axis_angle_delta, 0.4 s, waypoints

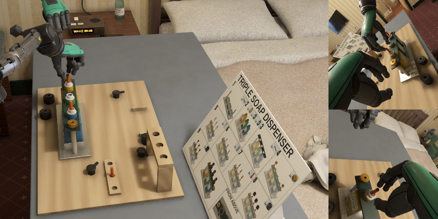R 496 88 177, 4 11 -99, 64 76 11, 21, tips 15 29 124, 24 65 126, 6 65 125, -10 40 66, -21 39 59. L 472 281 202, 13 -27 -96, -16 94 -28, 20, tips 15 -29 125, 24 -64 125, 6 -64 126, -10 -40 66, -21 -39 59. Base. Camera 483 -1174 902, 20 80 -56, 98 -22 4

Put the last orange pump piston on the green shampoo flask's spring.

right position: 2.4 -7.6 0.8; rotation: -0.96 0.26 -0.04 1.5; thumb: 0.0 0.0 0.0; index: 0.0 0.0 0.0; middle: 0.0 0.0 0.0; ring: 0.0 0.0 0.0; little: 0.0 0.0 -0.1
left position: 0.0 0.0 0.0; gripper: 2.0; thumb: 0.0 0.0 0.0; middle: 0.0 0.0 0.0; ring: 0.0 0.0 0.0; little: -0.1 0.0 -0.1
base: 0.0 0.0 0.0
